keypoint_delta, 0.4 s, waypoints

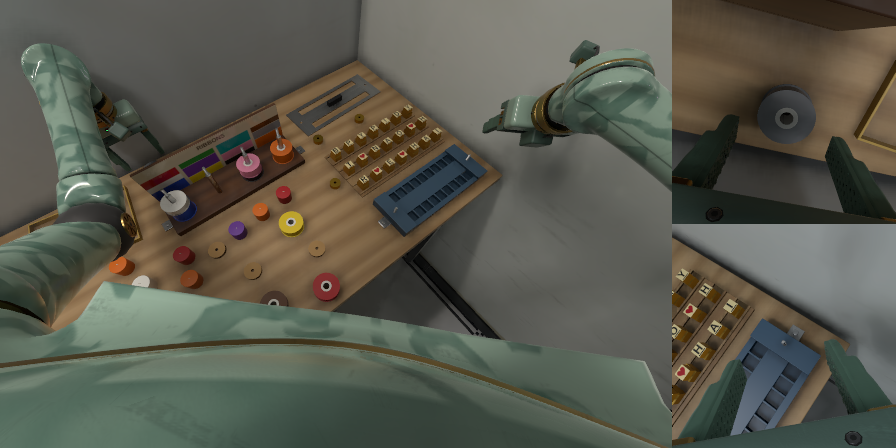R 341 392 398, 7 82 56, 99 0 -13, 65. L -460 498 418, 1 100 1, -79 1 -61, 72. Base. Camera 569, 0 90 43, 100 0 0

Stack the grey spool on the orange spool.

R500500500 L499547499501501499501501499 B500500500
